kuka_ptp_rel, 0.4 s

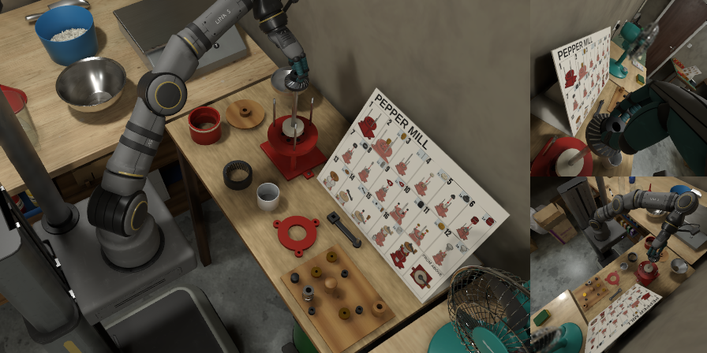R joints -37 48 -46 35 -11 105 98, 558 56 309, 17 -10 -98, -10 -99 9, 22, tips 12 23 104, 17 56 105, 3 59 104. Torso joints 572. Base. Camera -2 -683 1183, 31 49 -81, 84 -54 0

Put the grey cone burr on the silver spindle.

PTP_REL {A1 -9.65, A2 -12.20, A3 -0.27, A4 21.68, A5 -6.13, A6 -18.69, A7 -6.71}
GRIP(7.0)
